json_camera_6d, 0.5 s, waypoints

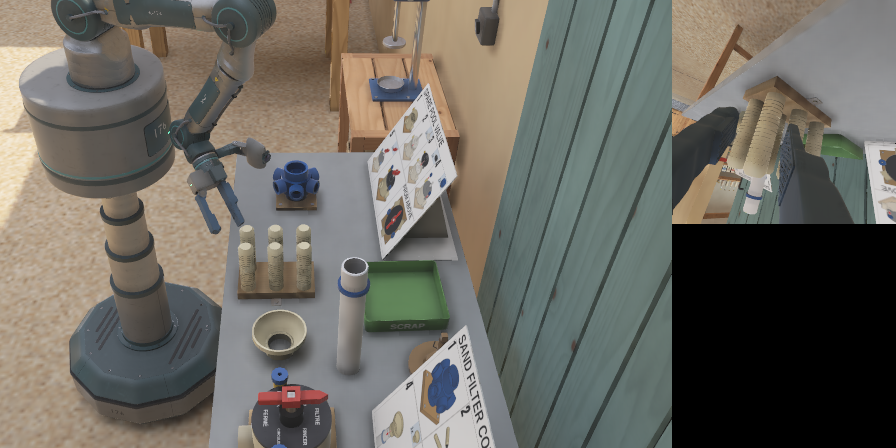R -239 -7 1660, 48 87 -9, 79 -38 48, 47. Base. Camera 1192, 3 -76 -65
{"arm": {"position": [-0.239, -0.007, 1.660], "rotation": [-0.385, 0.304, 0.871, 0.790, -0.380, 0.482], "gripper": 0.047}, "base": [0.000, 0.000, 0.000]}

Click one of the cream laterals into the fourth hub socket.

{"arm": {"position": [-0.195, 0.052, 1.632], "rotation": [-0.390, 0.304, 0.869, 0.784, -0.384, 0.487], "gripper": 0.047}, "base": [0.000, 0.000, 0.000]}
